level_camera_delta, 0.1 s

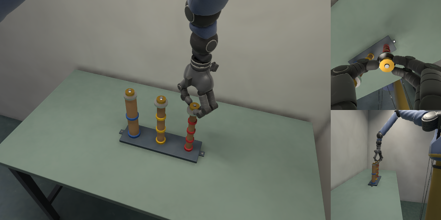R 114 605 615, 0 100 0, 60 0 -80, 29, tips 0 -26 158, 15 25 160, -15 25 160. Base. Camera 859, 2 71 71, 100 -2 0

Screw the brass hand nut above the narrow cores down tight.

R500501498500504500494t500500500i500495500m500495500
